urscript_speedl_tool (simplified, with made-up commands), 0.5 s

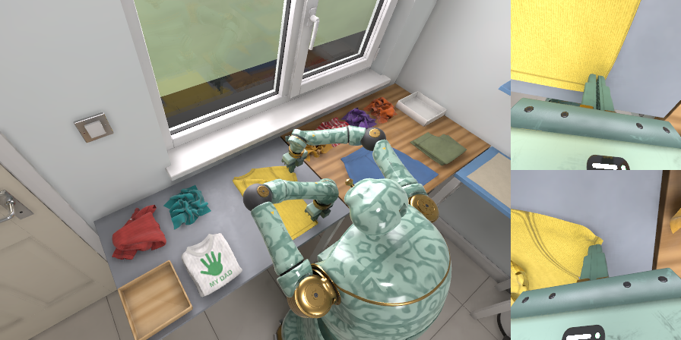R 224 1034 808, 0 100 -1, 84 1 55, 0. L 301 1035 554, 0 100 1, 83 0 56, 2. Base. Camera 1049, 4 79 61, 100 -5 0

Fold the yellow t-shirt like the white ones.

right: speedl(in_tool([-0.001, -0.003, -0.017, 0.00, 0.00, -0.01]), a=5)
right: rq_move(254)
left: speedl(in_tool([0.000, -0.001, -0.002, 0.00, 0.00, 0.00]), a=5)
left: rq_move(253)
set_base([0.000, 0.000, 0.000])
